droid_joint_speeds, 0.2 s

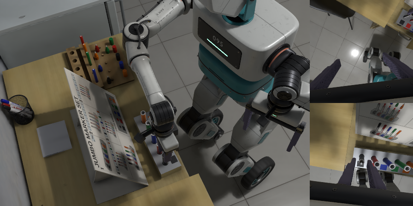R joints 96 -8 -94 64 -83 87 -94, 468 105 115, 2 0 -100, -24 -97 -1, 34. L joints 160 78 -115 128 -51 115 -105, 249 330 306, 0 0 -100, 33 -94 0, 128. Torso joints 278. Base. Camera 820 625 1398, -30 -46 -84, -79 61 -6

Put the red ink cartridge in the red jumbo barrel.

[0.02, 0.00, 0.01, 0.00, 0.01, 0.01, 0.00, 0.74, 0.00, 0.00, 0.00, 0.00, 0.00, 0.00, 0.00, 0.00, 0.000, 0.000, 0.000, 0.00]
